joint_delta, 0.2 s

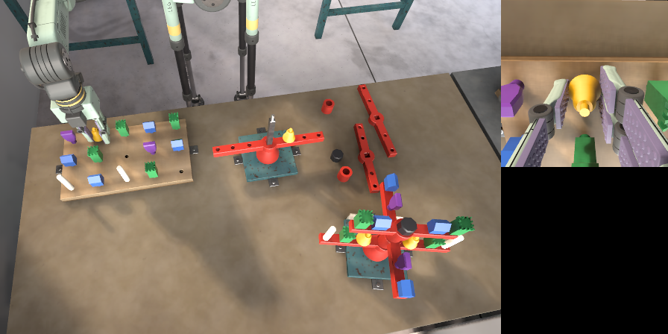R joints 90 99 -79 98 101 -100 7, 616 -326 38, 0 0 -100, -6 100 0, 28. Torso joints 584. Camera 1126 -23 776, -45 8 -89, 13 99 2

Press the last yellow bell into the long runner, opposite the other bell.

R499505507495505493499473
